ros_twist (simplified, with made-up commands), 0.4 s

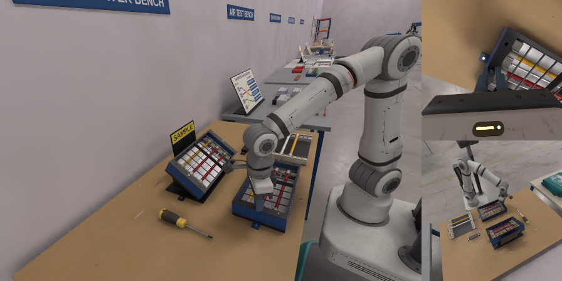R 348 325 71, -1 -1 -100, 60 -80 0, 13. Base. Camera 186 752 532, 53 -71 -46, -82 -56 -8

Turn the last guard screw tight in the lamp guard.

twist: {linear: {x: 0.001, y: 0.001, z: 0.002}, angular: {x: 0.00, y: 0.00, z: -0.01}}
gripper: {position: 0.002}
cmd_vel: {linear: {x: 0.000, y: 0.000}, angular: {z: 0.000}}
